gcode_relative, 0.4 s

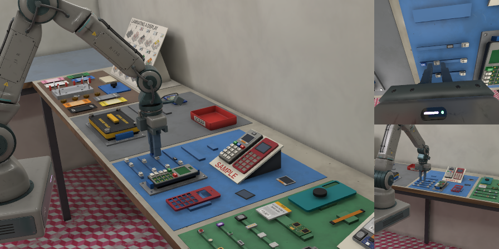R 498 58 34, 0 0 -100, 30 -96 0, 21. Base. Camera 404 -1283 631, 13 92 -36, 98 -17 -7

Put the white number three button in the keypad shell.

G91 G1 X-0.4 Y-1.1 Z-10.0
